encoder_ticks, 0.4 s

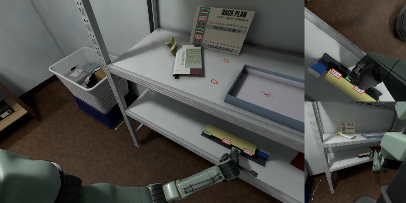R joints 22 31 79 23 -80 143, 800 -177 79, 92 28 -26, -25 -7 -97, 0, tips 20 49 149, 30 65 150, 9 65 149, -13 50 68. Torso joints 466. Camera 282 -243 962, 34 58 -74, 80 -60 -11
2296,2400,2951,2311,1138,3679,0,20,49,149,30,65,150,9,65,149,-13,50,68,466

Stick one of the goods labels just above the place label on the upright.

2287,2330,3038,2346,1167,3679,0,20,56,146,30,62,149,8,62,148,-13,52,68,465
